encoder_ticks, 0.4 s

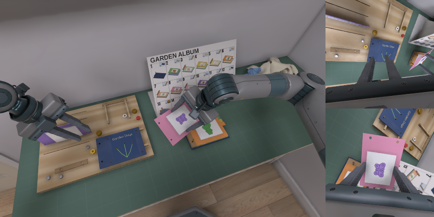R joints 78 33 -73 125 -108 89 -25, 548 -55 917, 27 26 -93, 87 34 35, 89. L joints 94 63 -83 103 112 -84 -117, 568 314 984, -1 -40 -92, 38 -85 37, 34. Torso joints 631. Base. Camera 223 143 1522, 54 -19 -82, -32 -95 1
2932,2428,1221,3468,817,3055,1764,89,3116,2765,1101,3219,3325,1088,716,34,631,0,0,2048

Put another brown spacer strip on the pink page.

2929,2519,1206,3428,949,3174,1874,70,3105,2813,1044,3303,3170,1100,1144,34,631,0,0,2048
